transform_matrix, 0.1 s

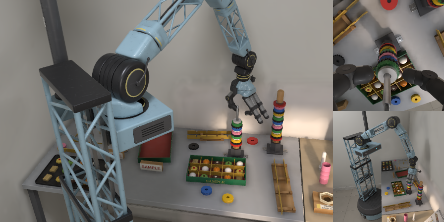R 730 161 1004, -1 0 -100, 23 -97 0, 41, tips 0 -34 158, 30 118 162, 0 31 161, -30 124 157. Base. Camera -409 -1048 2009, 44 74 -51, 84 -54 -6
matrix: 0.974 0.227 -0.008 0.730 0.227 -0.974 -0.001 0.161 -0.008 -0.001 -1.000 1.004; gripper: 0.041; thumb: 0.000 -0.034 0.158; index: 0.030 0.118 0.162; middle: 0.000 0.031 0.161; ring: -0.030 0.124 0.157
base: 0.000 0.000 0.000

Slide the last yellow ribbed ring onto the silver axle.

matrix: 0.974 0.227 -0.007 0.730 0.227 -0.974 -0.001 0.161 -0.008 -0.001 -1.000 1.003; gripper: 0.094; thumb: 0.000 -0.067 0.177; index: 0.030 0.123 0.158; middle: 0.000 0.067 0.179; ring: -0.030 0.124 0.158
